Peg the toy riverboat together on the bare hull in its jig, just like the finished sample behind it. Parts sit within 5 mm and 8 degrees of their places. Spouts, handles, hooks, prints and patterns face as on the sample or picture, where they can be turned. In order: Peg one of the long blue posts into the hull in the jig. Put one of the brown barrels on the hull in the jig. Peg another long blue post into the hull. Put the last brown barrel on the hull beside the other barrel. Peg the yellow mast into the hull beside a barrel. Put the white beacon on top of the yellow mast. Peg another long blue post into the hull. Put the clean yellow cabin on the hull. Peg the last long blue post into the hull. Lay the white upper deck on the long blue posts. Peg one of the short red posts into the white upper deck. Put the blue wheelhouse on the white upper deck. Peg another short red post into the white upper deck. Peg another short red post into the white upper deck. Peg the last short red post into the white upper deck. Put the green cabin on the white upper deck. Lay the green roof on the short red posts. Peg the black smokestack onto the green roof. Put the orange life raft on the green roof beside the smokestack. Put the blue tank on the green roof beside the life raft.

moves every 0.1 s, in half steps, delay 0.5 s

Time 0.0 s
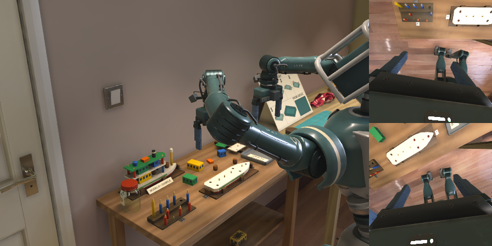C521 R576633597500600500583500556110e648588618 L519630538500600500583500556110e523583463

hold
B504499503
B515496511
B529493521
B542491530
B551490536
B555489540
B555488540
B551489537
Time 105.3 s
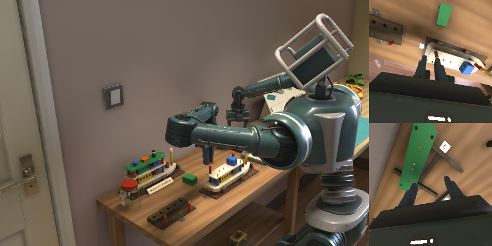C521 R562690694500600501599500512068e633614680 L516671581501600501557498582026e494608507

L467530445497464499500
L467532445500466500500
L471538447500468500500
L475542456500474500500
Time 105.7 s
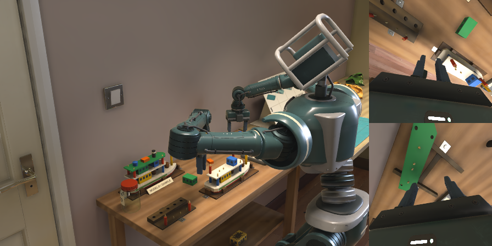C521 R562690694500600501599500512068e633614680 L509675568500600501533499595026e497613492

L484538472500484500500
L492528488498492501500
L498514496
L500504500
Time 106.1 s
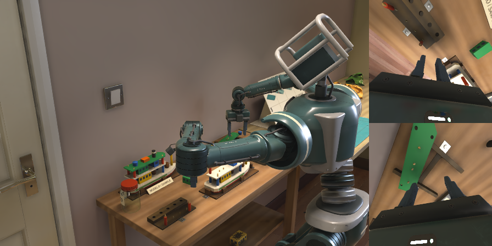C521 R562690693500600501599500512068e633614680 L501683555501600501507499600026e503619479

hold
L500500500
hold
hold
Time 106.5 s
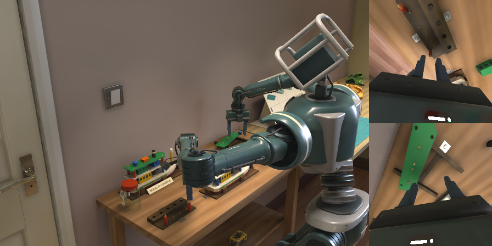C521 R562690693500600501599500512068e633614680 L499690550501600500495500600026e505621477

L500508500
L501518502503502501500
L501530502
L500538500500500500500
L500534500
L500522500
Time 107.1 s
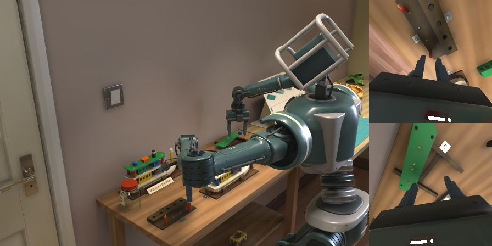C521 R562690694500600501599500512068e633614680 L499691550500600500496500600026e505621477

L500510500
hold
hold
L500500500500500500474
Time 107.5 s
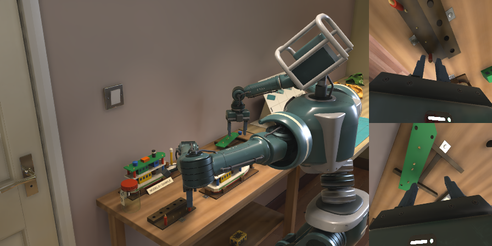C521 R562690694500600501599500512068e633614680 L499698550500600500496500600026e504622478

hold
hold
hold
hold
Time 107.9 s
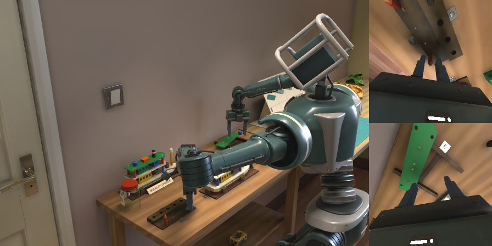C521 R562690694500600501599500512068e633614680 L499699550500600501496499600026e504622478

hold
L500486500
L501470502500502500500
L511456512500510500500
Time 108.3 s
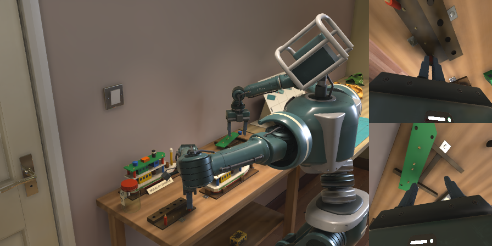C521 R562690694500600501599500512068e633614680 L499699550500600501496499600009e504622478

Re502500499 L523448524500518500500e490480516
L535448538500526500500
L543450545500534500500
L547458548499536498500
L546462551500536500500
